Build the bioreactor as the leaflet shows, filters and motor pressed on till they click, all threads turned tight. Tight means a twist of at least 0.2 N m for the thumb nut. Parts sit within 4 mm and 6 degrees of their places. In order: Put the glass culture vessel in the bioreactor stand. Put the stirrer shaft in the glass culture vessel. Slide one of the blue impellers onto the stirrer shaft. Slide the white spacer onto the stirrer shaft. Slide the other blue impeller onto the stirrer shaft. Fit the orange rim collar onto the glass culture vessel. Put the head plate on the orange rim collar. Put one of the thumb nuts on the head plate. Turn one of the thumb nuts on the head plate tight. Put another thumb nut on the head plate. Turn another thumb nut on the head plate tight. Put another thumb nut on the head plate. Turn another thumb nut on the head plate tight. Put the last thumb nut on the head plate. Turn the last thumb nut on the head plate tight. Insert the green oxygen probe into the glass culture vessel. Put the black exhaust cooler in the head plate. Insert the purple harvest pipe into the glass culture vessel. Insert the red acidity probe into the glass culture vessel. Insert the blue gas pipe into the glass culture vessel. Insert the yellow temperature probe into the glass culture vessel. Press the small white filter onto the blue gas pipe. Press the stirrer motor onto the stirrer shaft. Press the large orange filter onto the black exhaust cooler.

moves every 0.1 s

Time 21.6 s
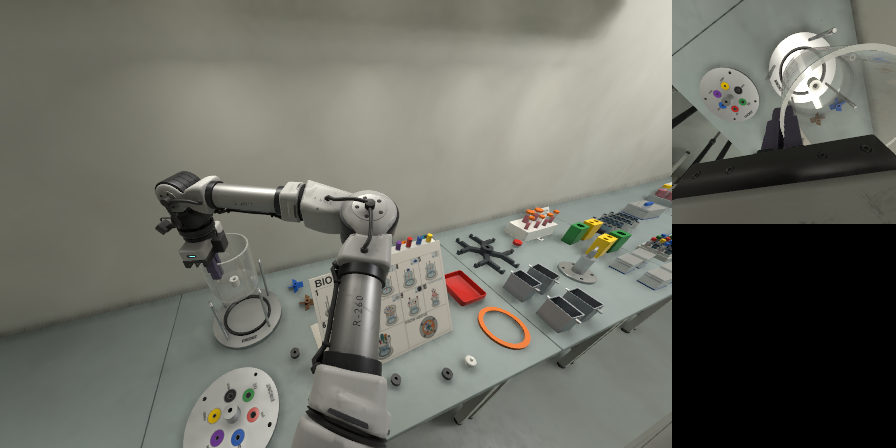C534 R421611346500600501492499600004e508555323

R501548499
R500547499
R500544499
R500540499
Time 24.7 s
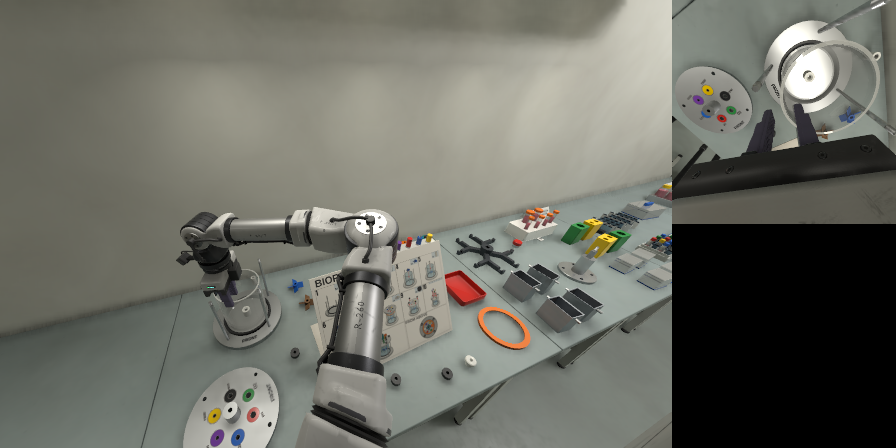C534 R424629346500600501490499599029e511565326

R534463504500494500500
R546468505500492500500
R554471506499491500500
R558472507499490500500
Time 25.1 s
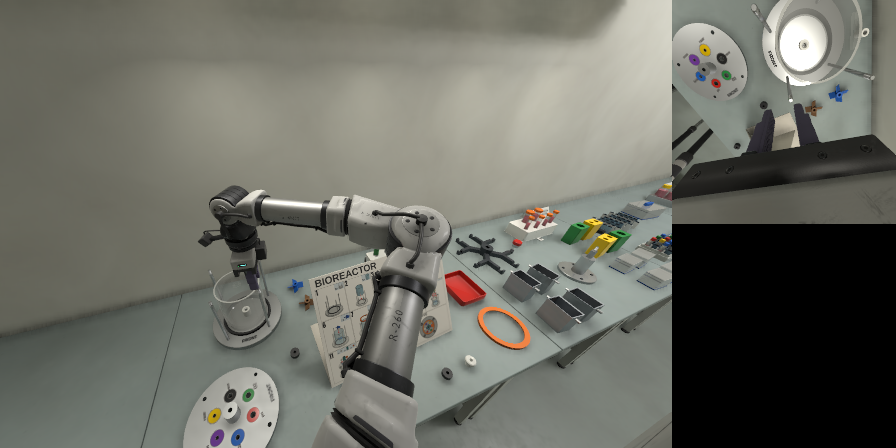C534 R445615348500600501478499597029e527559318

R559472507499489500500
R558473507500490499500
R556476506500490499500
R553484506500491500500
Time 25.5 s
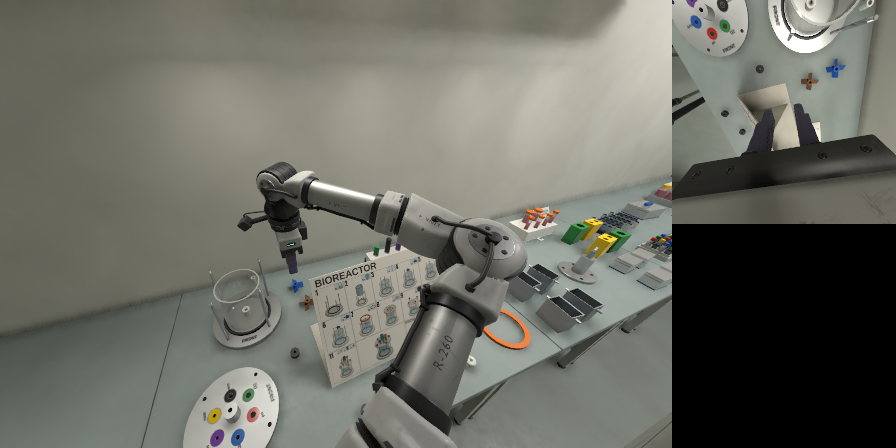C534 R470604351500600501463499593029e545557306

R549491506499491500500
R538496505499493499500
R524498503500496499500
R511499501
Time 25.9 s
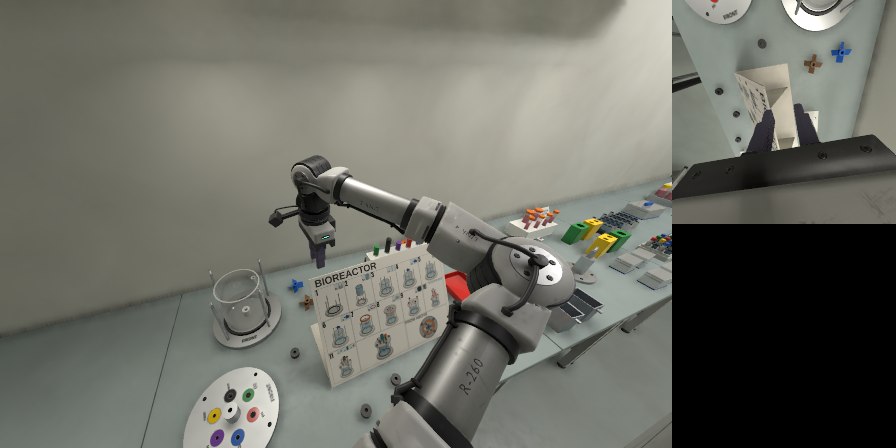C534 R484602352500600500455500589029e554559298

hold
R500500500500500500500
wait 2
B502496500
B505489500
B509481500
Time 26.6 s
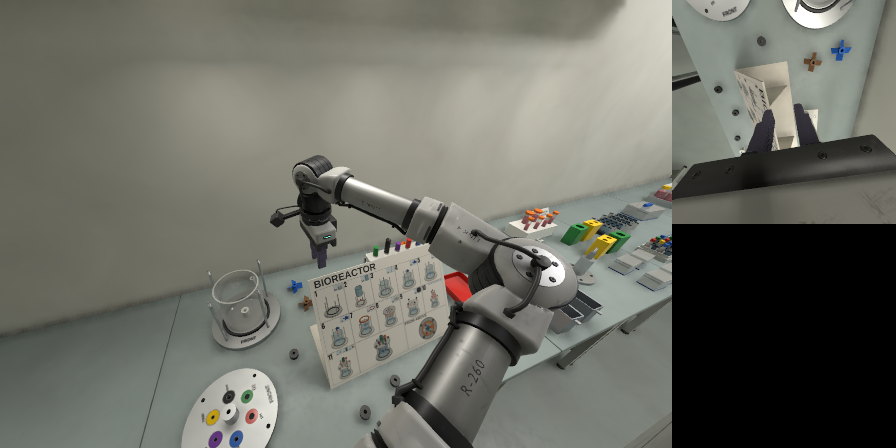C534 R484602353500600501455500589029e554559298

B512474500
B515468500
B517464501
B518462501
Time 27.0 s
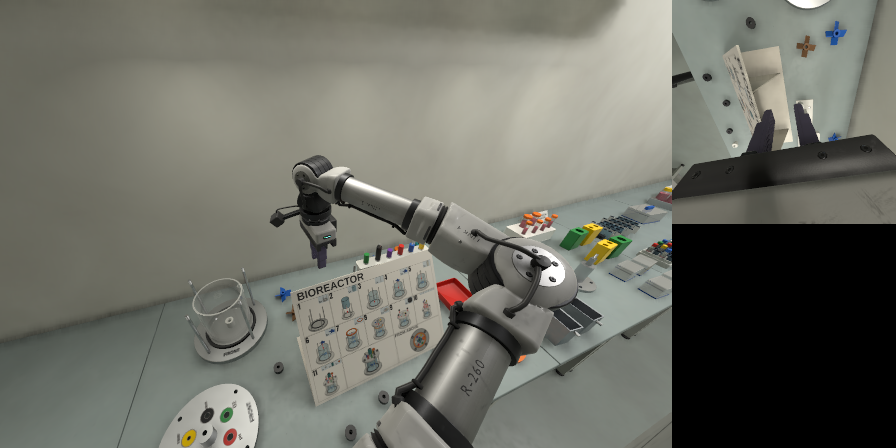C534 R484602352500600501455500589029e554559298

B518461501
B518462500
R500500500 B517464500
B516468500
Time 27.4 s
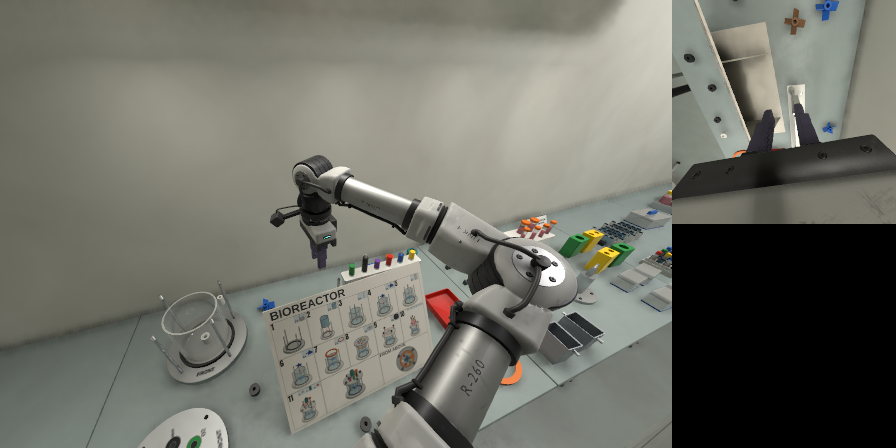C534 R484602352500600500455500589029e554559297

B513473501
B510479500
B506486500
hold
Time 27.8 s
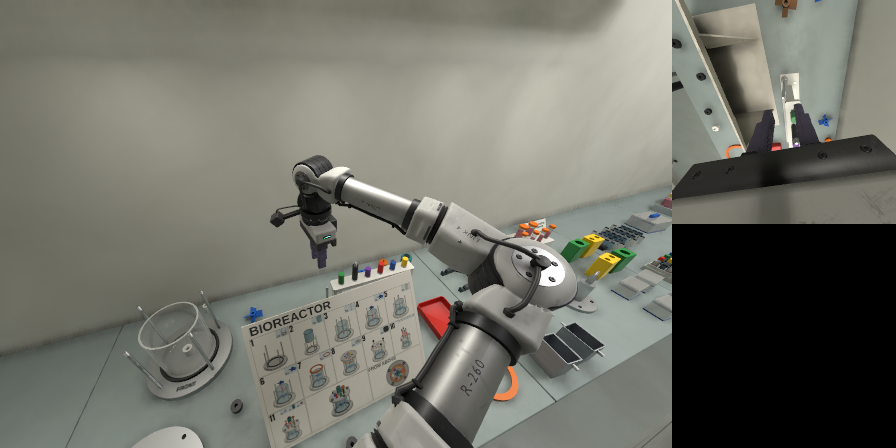C534 R484602352500600500455500589029e554559297

hold
hold
hold
hold
